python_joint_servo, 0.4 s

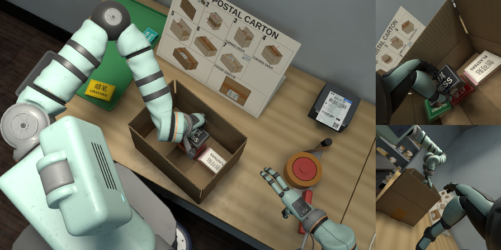R joints 13 75 -12 108 -56 71 86, 387 -254 206, 3 58 -82, 17 80 57, 81, tips 13 -31 88, 18 110 90, 4 111 91. L joints 104 36 -102 125 82 -90 149, 384 26 130, -10 0 -99, -99 -3 10, 53, tips 13 -6 105, 17 -72 105, 3 -72 106. Torso joints 267. Base. Camera 80 -228 1245, 26 24 -94, 70 -72 1
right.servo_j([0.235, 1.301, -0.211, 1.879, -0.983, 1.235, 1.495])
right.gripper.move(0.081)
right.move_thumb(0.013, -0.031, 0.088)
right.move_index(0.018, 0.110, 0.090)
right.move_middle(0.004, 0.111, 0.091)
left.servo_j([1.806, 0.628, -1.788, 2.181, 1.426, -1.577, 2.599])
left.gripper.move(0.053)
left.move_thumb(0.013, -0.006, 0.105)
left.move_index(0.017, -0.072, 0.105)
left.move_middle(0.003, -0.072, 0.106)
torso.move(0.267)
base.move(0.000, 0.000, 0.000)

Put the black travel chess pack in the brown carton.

right.servo_j([0.234, 1.301, -0.211, 1.879, -0.983, 1.235, 1.494])
right.move_thumb(0.013, -0.032, 0.089)
right.move_middle(0.003, 0.110, 0.091)
left.servo_j([1.655, 0.554, -1.859, 2.093, 1.242, -1.561, 2.634])
left.gripper.move(0.038)
left.move_thumb(0.013, -0.017, 0.104)
left.move_index(0.017, -0.064, 0.105)
left.move_middle(0.003, -0.068, 0.105)
